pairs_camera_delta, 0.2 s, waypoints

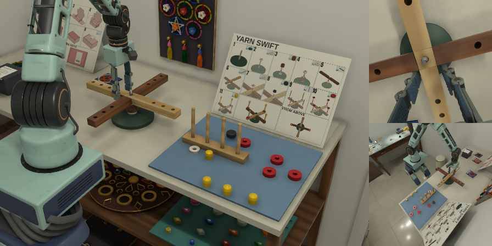R -218 -111 1539, 0 84 54, -55 45 -70, 48. Base. Camera 1610, 0 -84 -54

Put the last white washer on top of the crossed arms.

position x=-1 y=-14 z=-11 | base forward=+0 left=+0 turn_left=+0.0
